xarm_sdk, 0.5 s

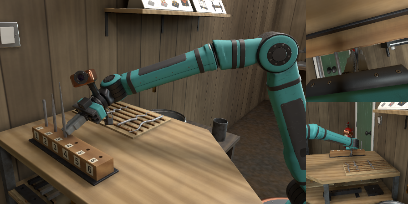R 887 332 922, 33 84 -44, -93 36 0, 8. Base. Camera 409 942 1282, 29 -90 -33, -95 -32 4
arm.set_servo_cartesian([886.6, 332.1, 921.9, -179.9, 63.7, -111.2])
arm.set_gripper_position(65)
base.move(0.0, 0.0, 0.0)

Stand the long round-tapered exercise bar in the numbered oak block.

arm.set_servo_cartesian([886.0, 332.2, 920.7, -179.8, 63.7, -111.1])
arm.set_gripper_position(181)
base.move(0.1, 0.0, 0.0)
